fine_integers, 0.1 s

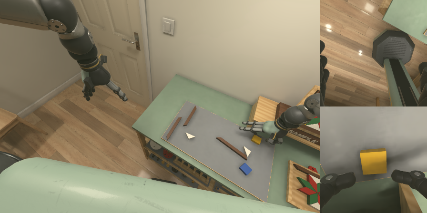R 485 -477 56, 1 0 -100, 49 87 0, 45, tips 0 -32 129, 23 102 129, 0 31 131, -23 103 129. L 426 287 321, 0 0 -100, 0 -100 0, 126, tips 0 76 145, 23 -74 147, 0 -74 147, -23 -74 147. Base. Camera 126 12 731, 57 10 -82, 17 -99 0
48550,-47694,5640,7910,30329,42,4522,0,-3237,12911,2303,10245,12929,0,3054,13084,-2303,10263,12920,42633,28684,32113,-31411,-5,33,12610,0,7572,14487,2303,-7406,14655,0,-7406,14655,-2303,-7406,14655,0,0,0

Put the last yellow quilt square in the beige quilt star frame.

48636,-47655,4934,7906,30333,42,4480,0,-3225,12917,2303,10303,12931,0,3064,13074,-2303,10292,12893,42662,28687,32105,-31419,-4,23,12610,0,7572,14487,2303,-7406,14655,0,-7406,14655,-2303,-7406,14655,-5,-5,2
